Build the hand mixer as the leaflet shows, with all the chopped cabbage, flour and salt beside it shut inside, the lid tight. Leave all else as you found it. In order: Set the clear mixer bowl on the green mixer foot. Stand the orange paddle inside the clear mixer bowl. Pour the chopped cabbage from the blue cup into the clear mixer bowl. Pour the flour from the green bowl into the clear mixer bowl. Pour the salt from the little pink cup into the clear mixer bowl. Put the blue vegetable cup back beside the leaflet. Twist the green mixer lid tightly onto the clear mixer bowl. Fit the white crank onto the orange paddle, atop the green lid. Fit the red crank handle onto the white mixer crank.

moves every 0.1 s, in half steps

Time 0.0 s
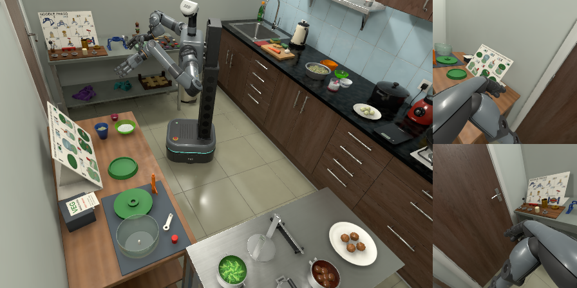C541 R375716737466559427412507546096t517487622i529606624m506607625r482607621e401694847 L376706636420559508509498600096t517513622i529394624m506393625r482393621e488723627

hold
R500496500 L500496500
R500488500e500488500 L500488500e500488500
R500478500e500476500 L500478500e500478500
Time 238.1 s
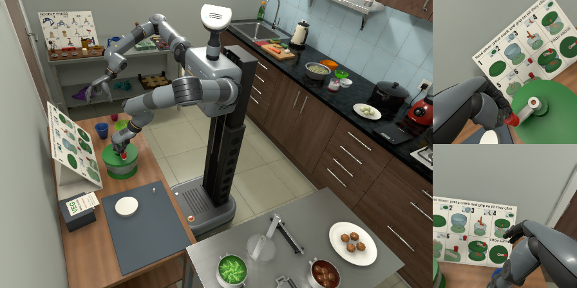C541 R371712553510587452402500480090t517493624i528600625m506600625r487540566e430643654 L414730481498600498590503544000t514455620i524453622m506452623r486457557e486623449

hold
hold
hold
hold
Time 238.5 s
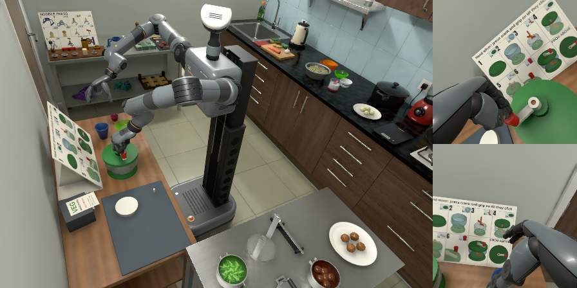C541 R371712553510587452402500480090t517493624i528600625m506600625r487540566e430643654 L414730481498600498590503544000t514455620i524453622m506452623r486457557e486623449

hold
hold
L502542506
hold
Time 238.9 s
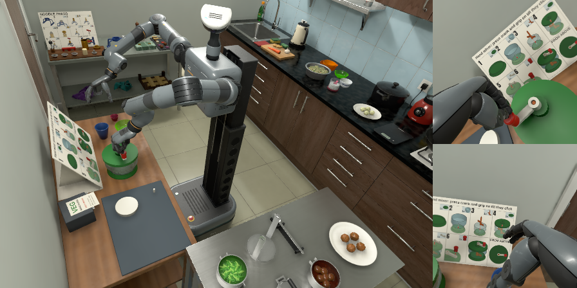C541 R371712553510587452402500480090t517493624i528600625m506600625r487540566e430643654 L414730481498600498590503544000t514455620i524453622m506452623r486457557e486623449

hold
hold
hold
hold
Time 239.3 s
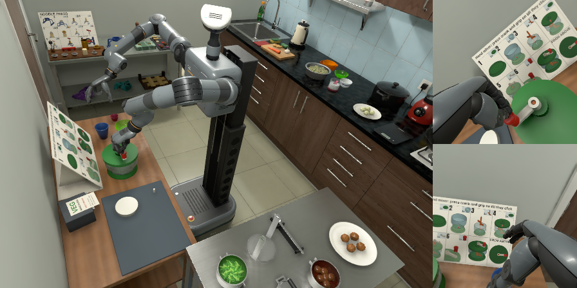C541 R371712553510587452402500480090t517493624i528600625m506600625r487540566e430643654 L414730481498600498590503544000t514455620i524453622m506452623r486457557e486623449

hold
hold
hold
hold
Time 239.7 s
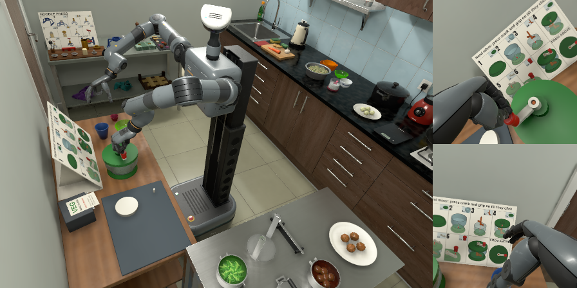C541 R371712553510587452402500480090t517493624i528600625m506600625r487540566e430643654 L414730481498600498590503544000t514455620i524453622m506452623r486457557e486623449

hold
hold
hold
hold
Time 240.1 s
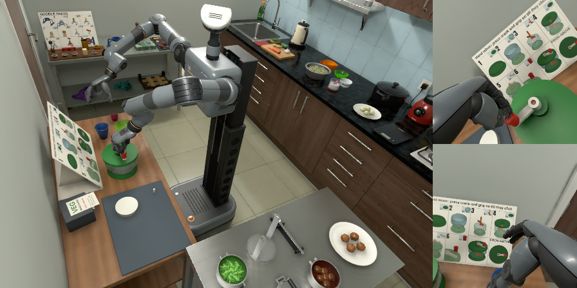C541 R371712553510587452402500480090t517493624i528600625m506600625r487540566e430643654 L414730481498600498590503544000t514455620i524453622m506452623r486457557e486623449

hold
hold
L503526503t510460472i498520488m500519486
L504508500t506476487i500506496m500505494r500501502
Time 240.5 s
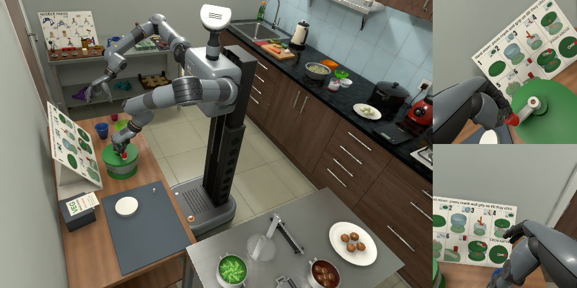C541 R371712553510587452402500480090t517493624i528600625m506600625r487540566e430643654 L415730482499600499590502544000t515454620i524452623m506452623r486458557e486623449

L506484498t503510502i502480503m500480502r500501505
R498502496 L508460492t501535504i503465502m500465502r500502509
L515440489t500539504r500501508
L527436487t500529501i502481499m500480500e550460494
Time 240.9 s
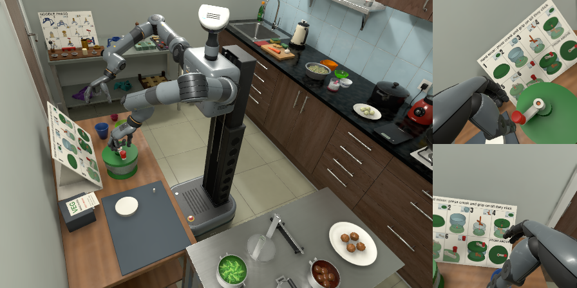C541 R370713553510587452402500480090t517493624i528600625m506600625r487540566e430643655 L417720480500600499590501544050t516485624i527419625m506419625r487460566e492618447

L549444482r500500502
L570452475
L578456469499500498500i500499500
L581456470
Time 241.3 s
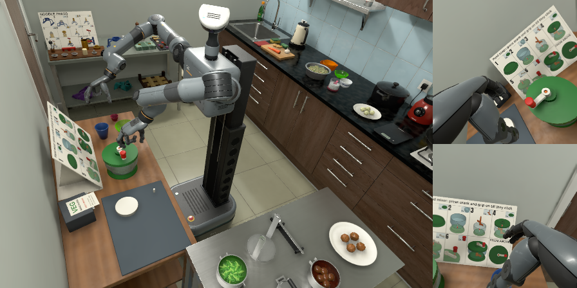C541 R370713552510587452402500480090t517493624i528600625m506600625r487540566e430643654 L432709474500600499590501544060t516492623i527415624m506415624r487460567e512612443

L578458474
R501500502 L569462478
L551472483e593532489
R499502503 L536482487e567532494
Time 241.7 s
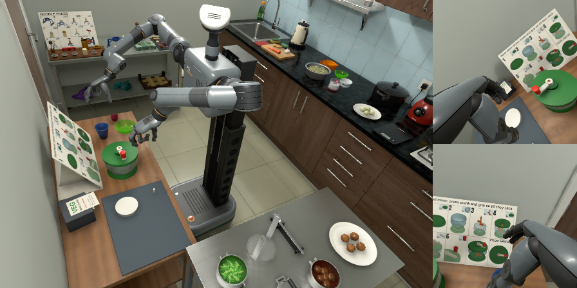C541 R370713553510587452402500480090t517493624i528600625m506600625r487540566e430643654 L445702470500600499590500544061t516492623i527415625m506415624r487460567e536616439

L518492492
hold
hold
hold
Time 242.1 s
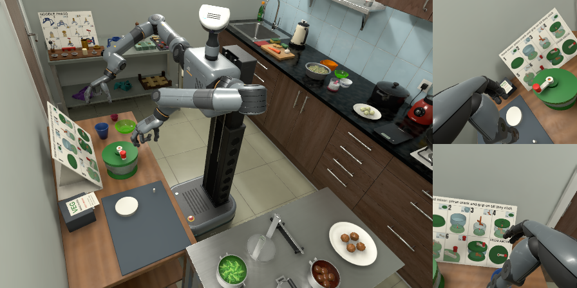C541 R370713553510587452402500480090t517493624i528600625m506600625r487540566e430643654 L446701469501600499590500544061t516492623i527415625m506415624r487460567e540618439

hold
hold
hold
L500500500
hold
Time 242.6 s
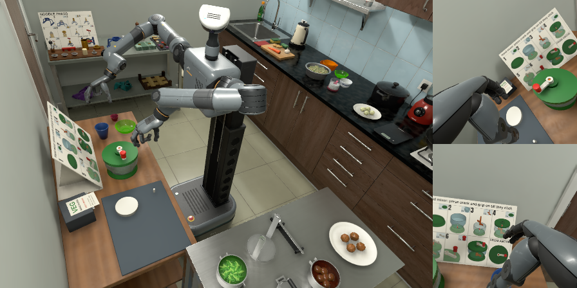C541 R370713553510587452402500480090t517493624i528600625m506600625r487540566e430643654 L446701469501600499590500544061t516492623i527415625m506415624r487460567e540618439

hold
hold
hold
hold
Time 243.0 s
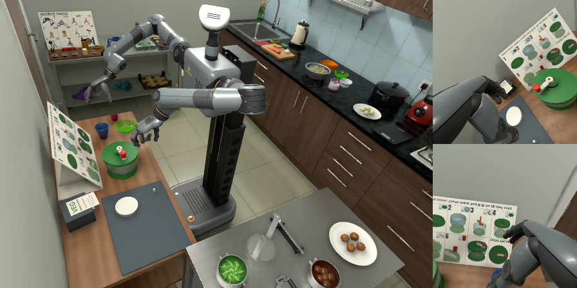C541 R370713553510587452402500480090t517493624i528600625m506600625r487540566e430643654 L446701469501600499590500544061t516492623i527415625m506415624r487460567e540618439

hold
hold
hold
hold
